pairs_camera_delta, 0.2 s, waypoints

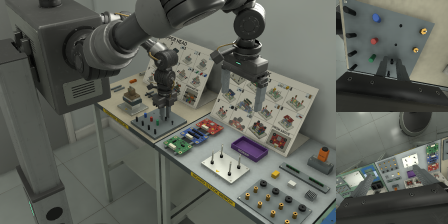R 196 -40 904, 1 84 54, -58 -44 69, 110. L -12 20 1580, 1 84 54, 75 -37 55, 24. Base. Camera 1774, -1 -84 -54

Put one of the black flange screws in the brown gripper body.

R: position x=+0 y=+0 z=+0 | L: position x=+0 y=+0 z=+0 rotation rx=+0.0 ry=+0.0 rz=-0.1 grip=-24 | base forward=+0 left=+0 turn_left=+0.0
